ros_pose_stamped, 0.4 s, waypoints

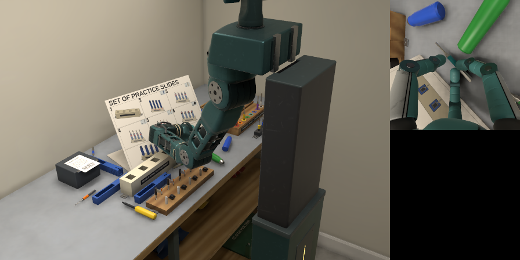R 445 -339 21, -17 -60 -78, 20 75 -63, 15, tips 0 -27 153, 9 5 149, -8 5 149. Base. Camera -495 912 922, 54 -70 -46, -80 -60 -2
pose: {position: {x: 0.4449, y: -0.3388, z: 0.0211}, orientation: {x: -0.125, y: -0.935, z: 0.329, w: 0.046}}
gripper: {position: 0.0149}
thumb: {thumb_x: 0.0000, thumb_y: -0.0273, thumb_z: 0.1528}
index: {index_x: 0.0090, index_y: 0.0052, index_z: 0.1494}
middle: {middle_x: -0.0083, middle_y: 0.0048, middle_z: 0.1493}
base: {forward: 0.0000, left: 0.0000, turn_left: 0.000}

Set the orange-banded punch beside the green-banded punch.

gripper: {position: 0.0268}
thumb: {thumb_x: 0.0000, thumb_y: -0.0275, thumb_z: 0.1528}
index: {index_x: 0.0179, index_y: 0.0099, index_z: 0.1505}
middle: {middle_x: -0.0172, middle_y: 0.0094, middle_z: 0.1503}
base: {forward: -0.0001, left: 0.0000, turn_left: 0.000}
